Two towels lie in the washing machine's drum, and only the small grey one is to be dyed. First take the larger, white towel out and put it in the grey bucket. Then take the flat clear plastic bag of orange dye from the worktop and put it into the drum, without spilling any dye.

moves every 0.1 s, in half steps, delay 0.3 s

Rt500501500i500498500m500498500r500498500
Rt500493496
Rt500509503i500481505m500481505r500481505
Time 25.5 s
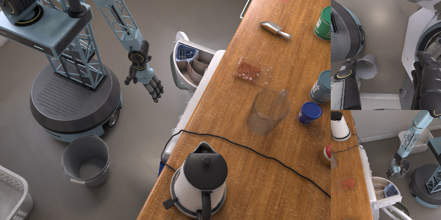C558 R470794466500600500590500457152t500408676i530590678m500590678r470590678e421620475

Rt500511504i500481505m500481505r500481505
Rt500512505i500481505m500481505r500481505
Rt500509503i500487502m500487502r500481503
Rt500507502i500490501m500490501r500481502
Rt500506501i500493500m500493500r500481501
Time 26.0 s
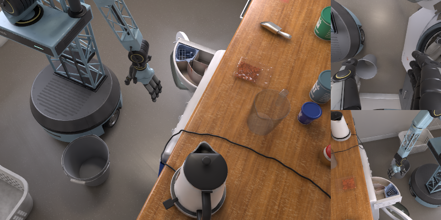C558 R470794466500600500590500457135t500414678i530573683m500573683r470573683e421620475

Rt500506500i500494499m500494499r500481500
Rt500506500i500495499m500495499r500481499
Rt500508500i500495499m500495499r500481498
Rt500510500i500494499m500494499r500482497
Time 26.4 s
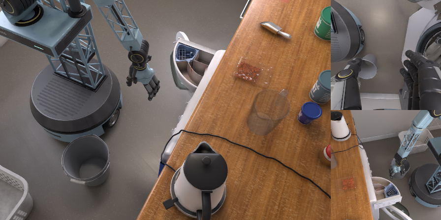C558 R470794466500600500590500457115t500422681i530560684m500560684r470550685e421620475

Rt500512500i500494499m500494499r500482496
Rt500513499i500494498m500494498r500482495
R504496496497514491500t500513498i500495498m500495498r500483494
R513490488495534480500t500513498i500495498m500495498r500483493
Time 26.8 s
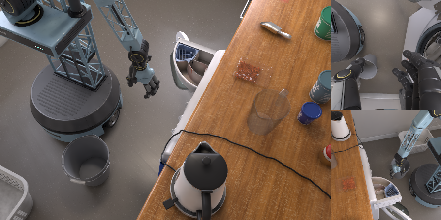C558 R470794466500600500590500457098t500432681i530553683m500553683r470526683e421620475

R520486484493550469500t500513497i500494498m500494498r500484493
R526482478494560462500t500512497i500494498m500494498r500484492
R528482477497564456500r500485491
R528482477503564453500i500498499m500498499r500485490
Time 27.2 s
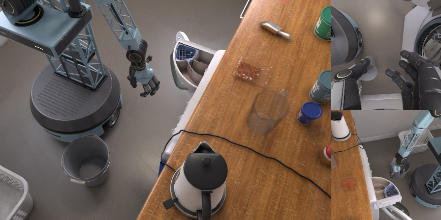C558 R472793464509600497582491443075t500447679i530546680m500546680r470505675e421617480

R529482475506562451500r500488491
R532482473509560448500r500492492
R534482469510556444500r500495494
R538482464512550440500r500496495e491540418
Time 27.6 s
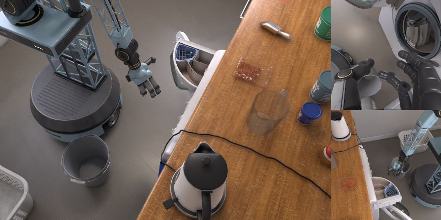C558 R479789459535593487542471414061t500457676i530541678m500541678r470486664e420615481

R539482463512544437500r500497495e496556411
R544482465513538435500r500498495e502570408
R542484463513532438500r500498495
R541486465512526442500r500498495
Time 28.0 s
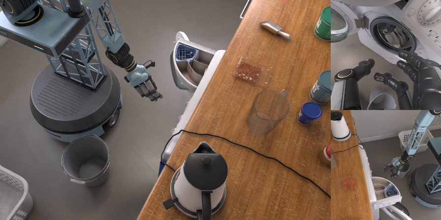C558 R487785452562574474494472404060t500457676i530541678m500541678r470479656e418622467

R535488470510520449500r500498495
R529490475510516455500r500499495
R522492482505510468500r500499495
R509496492501504483500r500499495
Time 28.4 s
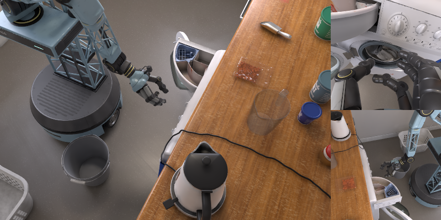C558 R496781444579548463464489407060t500457676i530541678m500541678r470476650e419637451

R503498500r500499495e506510497
R501500501500500497500r500499495e504502502
Rr500499495
Rr500499495
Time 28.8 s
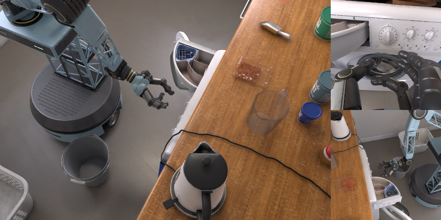C558 R499780441584535459457499410060t500457676i530541678m500541678r470474643e419644446

R500500500r500500495
R500510500r500500495e500510500
R500520500r500500495e499520501
R499532501r500500495e499532501
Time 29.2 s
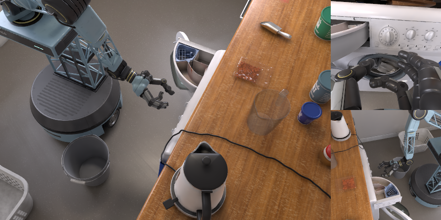C558 R499780441585534459457500410060t500457676i530541678m500541678r470473636e420645446

R499540501r500500495e500540500
R500550500r500500495e501550499
R500556500r500501495e504556496
R500552500r500501495e503552497
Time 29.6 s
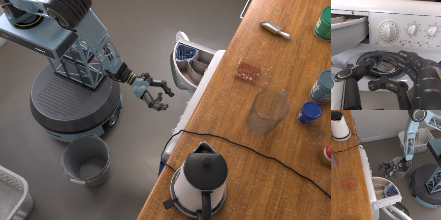C558 R499786441585534459457500410060t500457676i530541678m500541678r470473629e420651446

R497546500r500501495e500544500
R497546500r500501495e499544499
R500546500e499546499
R500546500e500546500
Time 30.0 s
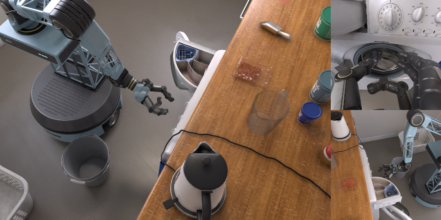C558 R499797441585534459457500410060t500457676i530541678m500541678r470474622e420662446

R500544500e500544500
R499542501e500540500
R500542500e500542500
R500544500e500544500
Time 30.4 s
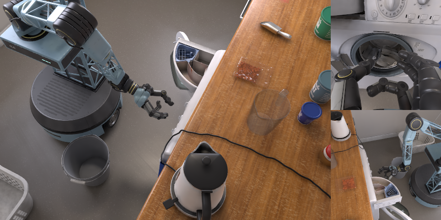C558 R499807441585534459457500410060t500457676i530541678m500541678r470475619e420672445

R500544500e500544500
R499542501e500542500
R499540501e500540500
R500540500e499538501
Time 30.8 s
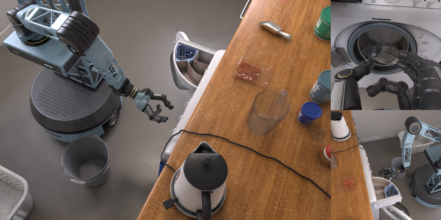C558 R499816441585534459457500410060t500457676i530541678m500541678r470475619e420681445

R500542500e499542501
R500544500e499544499
R500542500e499542499
R500538500e499538501
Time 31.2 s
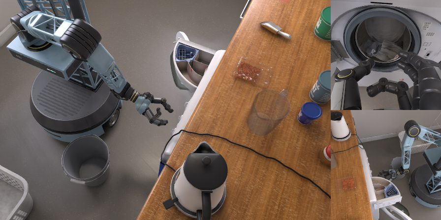C558 R499825441585534459457500410060t500457676i530541678m500541678r470475619e420690446

R500532500e496530504
R500522500e496520504
hold
R500500500
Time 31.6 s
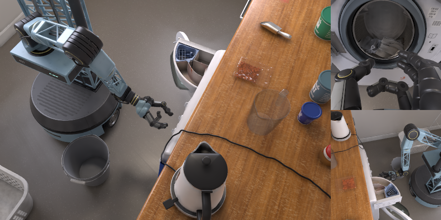C558 R499833441585534459457500410060t500457676i530541678m500541678r470475619e420698446

hold
hold
hold
R533504488
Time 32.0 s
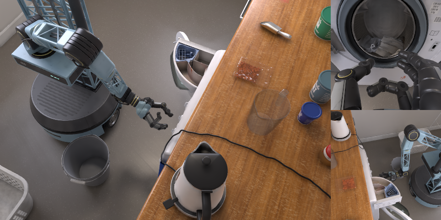C558 R499834441585534459457500410060t500457676i530541678m500541678r470475619e419699446

R569506477499502499500
R597510466497504497500e528528512
R609512461497506497500e533534515
R617514456497506497500e536538518
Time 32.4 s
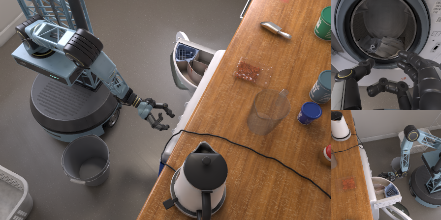C558 R506835438585533459457500410060t500457676i530541678m500541678r470475619e421701446

R613514451497506500500
R604514447493506504500
R592514444490506507500
R584516438488506508500e533540524
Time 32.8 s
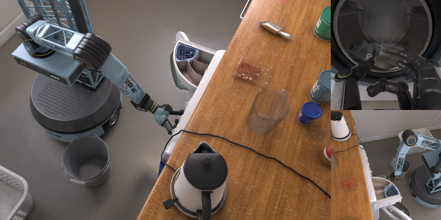C558 R529838429584531455453499412060t500457676i530541678m500541678r470475619e428709449

R577516430487506512500
R570516429487506515500
R565514431485506516500
R554516438487504518500
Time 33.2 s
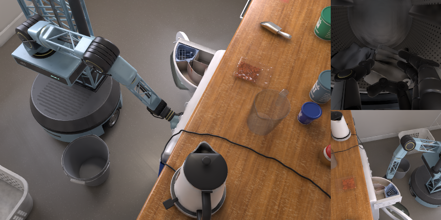C558 R548841416580532449450489414060t500457676i530541678m500541678r470475619e435718454

R544516442488502519500
R536518442488500522500e526534528
R532522443486500524500e526538531
R527520450488498522500e525538529
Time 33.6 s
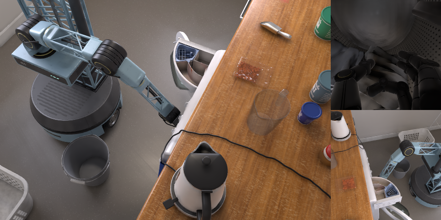C558 R559844402574536444450475417060t500457676i530541678m500541678r470475619e440727458

R520516460491498520500
R511506476494500511500
hold
hold
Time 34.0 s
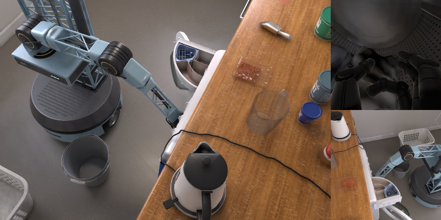C558 R565849391569543442456461419060t500457676i530541678m500541678r470475619e445734463

hold
hold
hold
hold
hold
